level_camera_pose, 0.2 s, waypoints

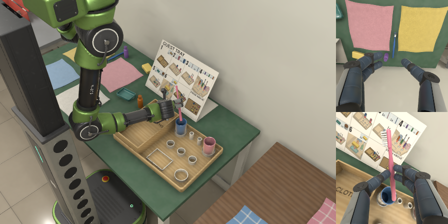R 50 1112 1135, 53 47 71, 83 -45 -33, 6, tips 0 -12 145, 12 11 146, -12 11 146. L -378 1030 1723, 0 100 0, -66 0 75, 40, tips 0 29 146, 12 -28 146, -12 -28 146. Base. Camera 1312, 0 72 69, 100 0 0
R513778534553547571583455467006t500500500i500500500m500500500 L405757681500600500434500575040t500500500i500500500m500500500 B500500500

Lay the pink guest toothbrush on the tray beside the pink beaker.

R528773533569528567572465440000t500509496i500494497m500494497 L406757681501600500434501575040i500501500m500501500
